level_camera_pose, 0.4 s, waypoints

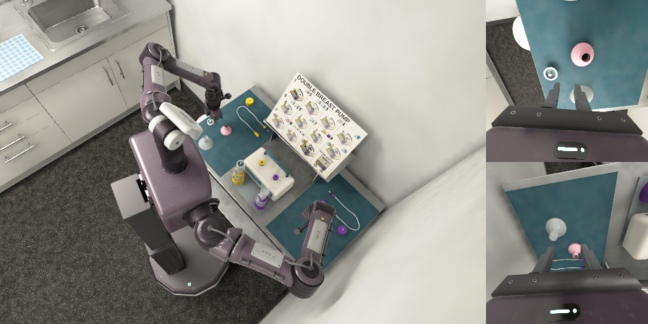R 403 1381 379, 18 98 9, -62 4 78, 53. L -51 1452 952, 0 100 -1, 48 -1 -88, 28. Base. Camera 1553, 6 90 44, 100 -7 0
R601845345518598509438504578053 L487863488500600499548499412028 B500500500

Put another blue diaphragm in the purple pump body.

L483873498500600500561500421028
